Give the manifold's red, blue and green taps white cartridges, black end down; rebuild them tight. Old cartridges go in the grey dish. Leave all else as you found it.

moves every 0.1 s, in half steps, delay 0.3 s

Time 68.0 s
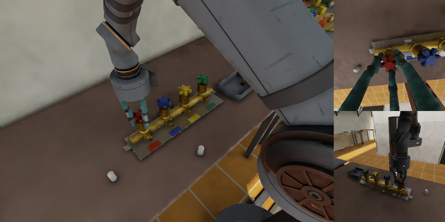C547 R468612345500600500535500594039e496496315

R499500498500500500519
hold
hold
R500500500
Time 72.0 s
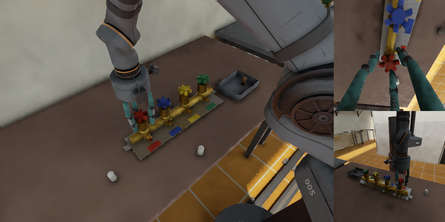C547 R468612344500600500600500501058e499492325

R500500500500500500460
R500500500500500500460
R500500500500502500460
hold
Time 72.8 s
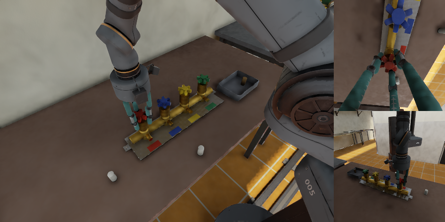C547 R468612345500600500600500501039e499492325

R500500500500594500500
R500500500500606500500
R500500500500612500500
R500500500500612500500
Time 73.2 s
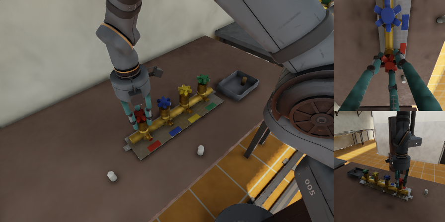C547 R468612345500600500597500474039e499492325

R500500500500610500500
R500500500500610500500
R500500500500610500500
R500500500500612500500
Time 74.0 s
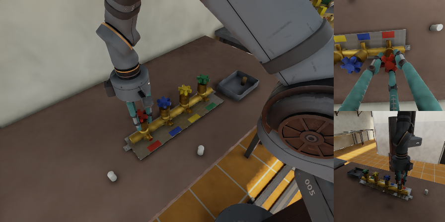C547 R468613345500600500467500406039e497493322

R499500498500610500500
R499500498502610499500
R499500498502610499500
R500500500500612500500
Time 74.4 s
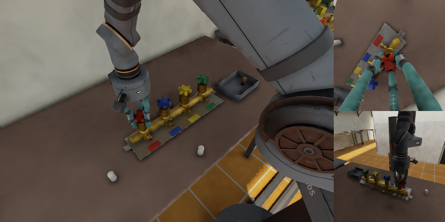C547 R468613345500600500408500461039e496493320

R500500500500612500500
R500500500502610499500
R500500500500610500500
R500500500500612500500
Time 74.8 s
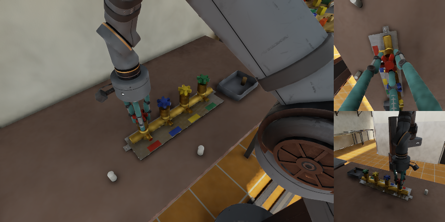C547 R468613345500600500409500541039e496494318

R500500500502610499500
R500500500500608500500
R500500500500602500500
R500500500502586499500
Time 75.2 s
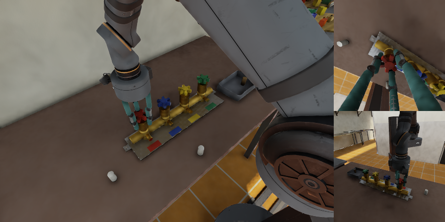C547 R468613345500600500470500595039e496495316

R500500500500552500500
hold
hold
R500500500500500500519
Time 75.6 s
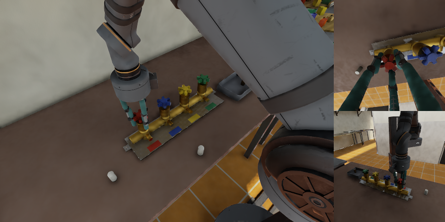C547 R468613345500600500542500591039e496497314

hold
hold
hold
hold
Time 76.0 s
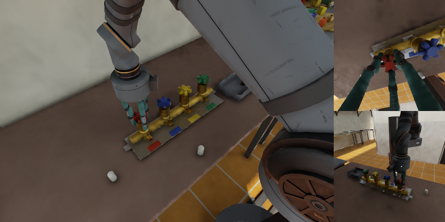C547 R468613345500600500549500587041e496497314

hold
R500500500500494500500
R500500500500464500500
R500500500500428500500
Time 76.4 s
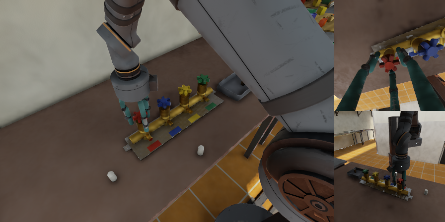C547 R468613345500600500549500587058e496497314

R500500500500404500500
R500500500500396500500e499490513
R500500500500390500500
R500500500500390500500
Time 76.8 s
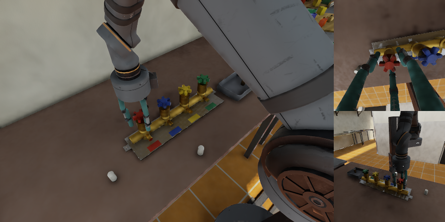C547 R468613345500600500524500597058e496496315

R500500500500390500500
R500500500500388500500
R500500500500390500500
R500500500500390500500
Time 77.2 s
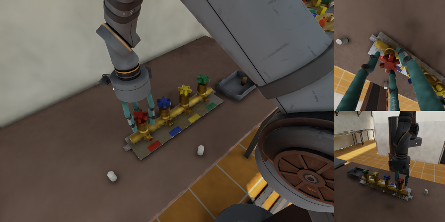C547 R468613345500600500447500585058e496495317

R500500500499390498500
R500500500499388498500
R500500500498390501500
R500500500498390501500
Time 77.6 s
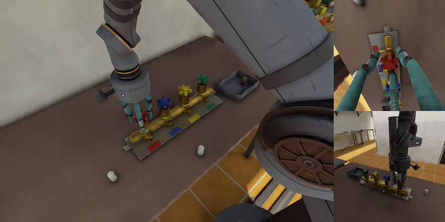C547 R468613345500600501402500518058e496493319

R500500500500388500500
R500500500500390500500
R500500500500390500500
R500500500499388498500
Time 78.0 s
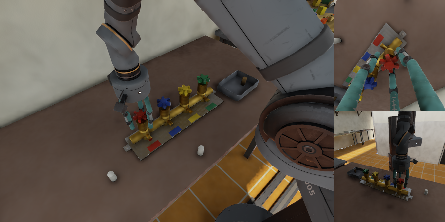C547 R468613345500600500421500439058e496493321

R500500500499390498500
R500500500500390500500
R500500500498390501500
R500500500499390498500
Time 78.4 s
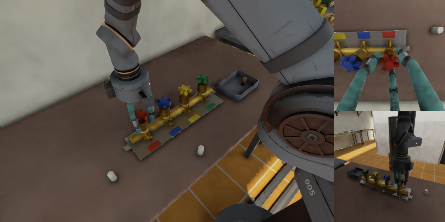C547 R468613345500600500492500400058e497492322

R500500500500390500500
R500500500500390500500
R501500502500400500500
R500500500500414500500
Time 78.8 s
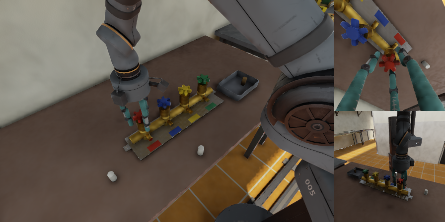C547 R468613345500600500568500427058e498492324

R500500500500448500500
hold
hold
hold
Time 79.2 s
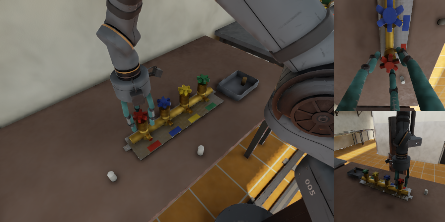C547 R468613345500600500600500493058e499492325

R500500500500500500460
R500500500500500500460
R500500500500500500460
R500500500500500500460
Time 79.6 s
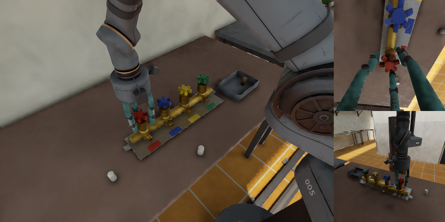C547 R468613345500600500600500501058e499492325

R500500500500500500460
R500500500500500500490
R500500500500500500490
R500500500500500500490
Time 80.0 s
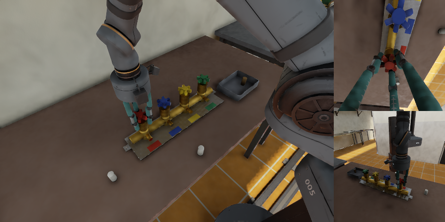C547 R468613345500600500600500501039e499492325

R500500500500520500500
R500500500500556500500
R500500500500586500500
R500500500500602500500
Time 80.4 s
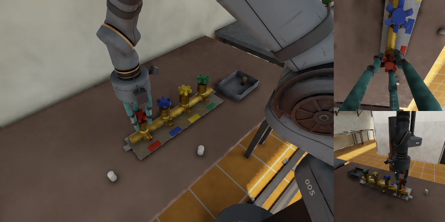C547 R468613345500600500600500500039e499492325

R500500500500608500500
R500500500500610500500
R500500500500610500500
R500500500500610500500
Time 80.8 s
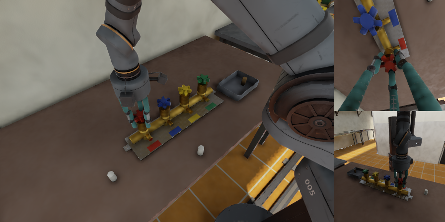C547 R468613345500600500579500439039e498492324

R500500500500610500500
R500500500501612502500
R500500500501612502500
R500500500501610502500
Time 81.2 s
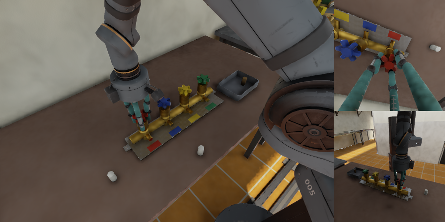C547 R468613345500600500508500400039e497493323

R500500500500610500500
R500500500500610500500
R500500500500612500500
R500500500500612500500
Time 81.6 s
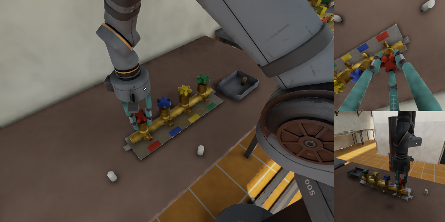C547 R468613345500600500432500427039e497493322

R500500500500610500500
R500500500500610500500
R500500500502610499500
R500500500502612499500
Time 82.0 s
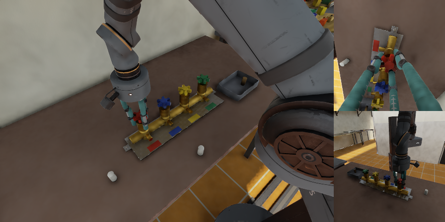C547 R468613345500600500400500501039e496494320

R500500500502610499500
R500500500502610499500
R500500500502612499500
R500500500502612499500
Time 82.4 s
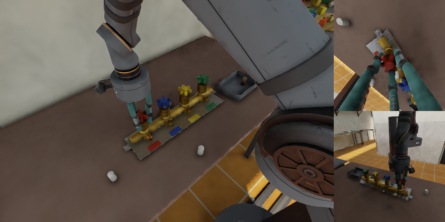C547 R468613345500600500433500575039e496495318

R500500500502606499500
R500500500502596499500
R500500500502570499500
R500500500500532500500
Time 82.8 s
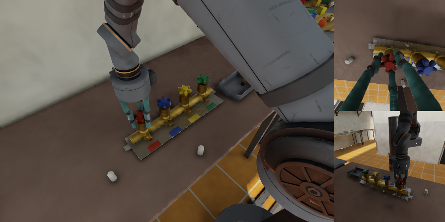C547 R468613345500600500511500599039e496496316

R500500500500508500500
hold
hold
R500500500500500500519
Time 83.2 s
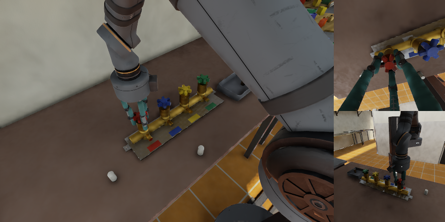C547 R468613345500600500549500587039e496497315

hold
hold
hold
hold
hold
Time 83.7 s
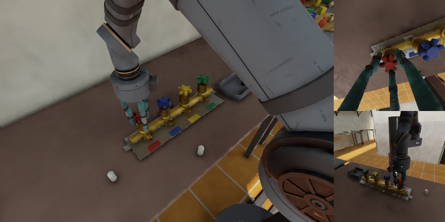C547 R468613345500600500549500587049e496497314

R500500500500486500500
R500500500500462500500
R500500500500436500500
R500500500500410500500
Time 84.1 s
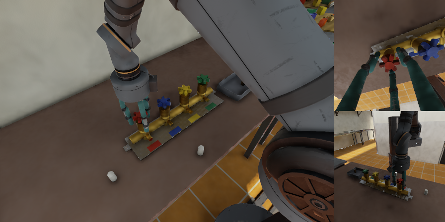C547 R468613345500600500548500588058e496497314

R500500500500394500500
R500500500500390500500
R500500500500390500500
R500500500500390500500
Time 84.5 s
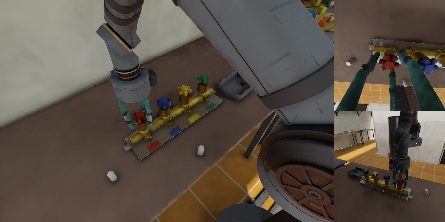C547 R468613345500600500496500600058e496496315

R500500500500388500500
R500500500499390498500
R500500500499390498500
R500500500498388501500
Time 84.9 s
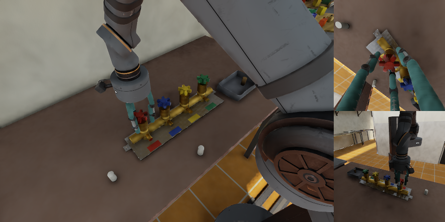C547 R468613345500600500423500564058e496495317

R500500500498390501500
R500500500500390500500
R500500500500390500500
R500500500500388500500
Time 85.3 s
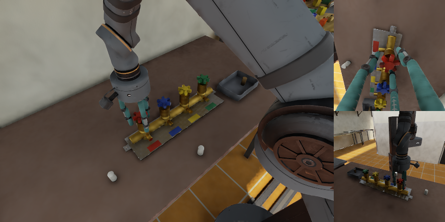C547 R468613345500600500401500486058e496494319

R500500500500390500500
R500500500499390498500
R500500500499390498500
R500500500498390501500
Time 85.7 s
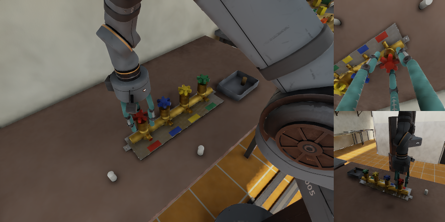C547 R468613345500600501444500417058e496493321

R500500500498402501500
R500500500500422500500
R500500500500448500500
R500500500500478500500
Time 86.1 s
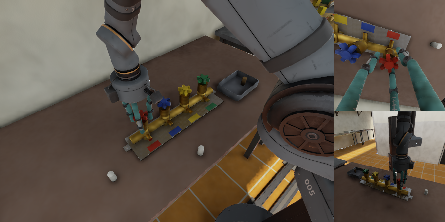C547 R468613345500600500521500402058e497493322

hold
hold
R500500500500500500460
R500500500500500500460
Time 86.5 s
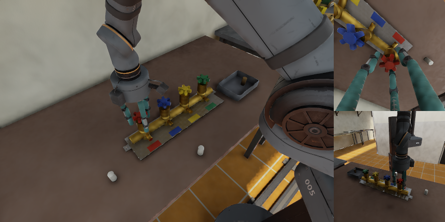C547 R468613345500600500551500414058e498492323

R500500500500500500460
R500500500500500500460
R500500500500500500460
R500500500500500500460
hold
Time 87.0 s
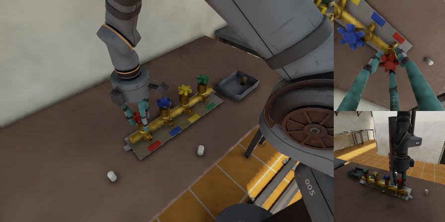C547 R468613345500600500551500414047e498492323

hold
R500500500500520500500
R500500500500552500500
R500500500500582500500
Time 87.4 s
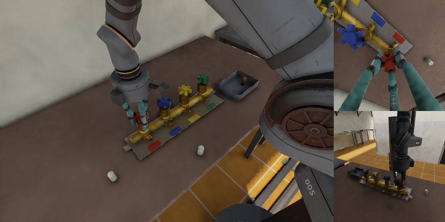C547 R468613345500600500551500414039e498492323

R500500500500600500500
R500502500500608500500
R500502500500610500500
R500502500500610500500
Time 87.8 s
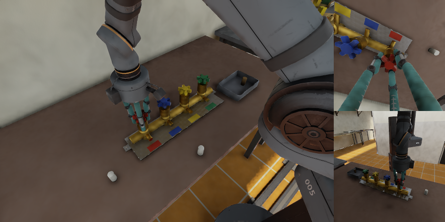C547 R468613345500600500518500402039e497493323

R500502500500612500500
R500502500500612500500
R500502500500610500500
R500502500500610500500
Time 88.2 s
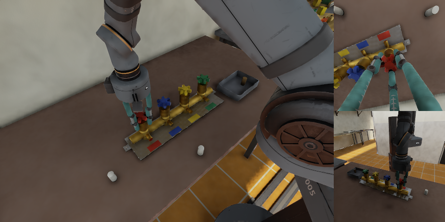C547 R468613345500600500441500419039e496493321

R500502500500610500500
R500502500500606500500e501500497
R500502500500594500500
R500502500500578500500
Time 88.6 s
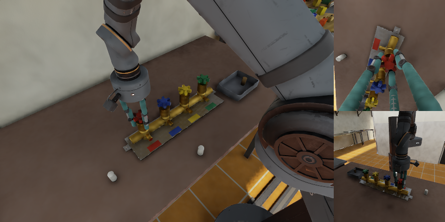C547 R468613345500600500401500489039e496494319

R500502500500560500500
R500500500502544499500
R500500500502532499500
R500500500500524500500
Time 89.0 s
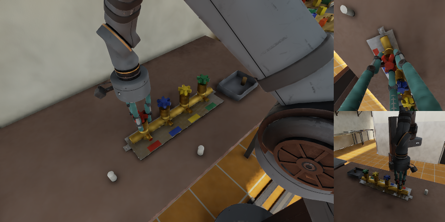C547 R468613345500600500417500556039e496494319

R500500500500518500500
R500500500502514499500
hold
R500500500500506500500
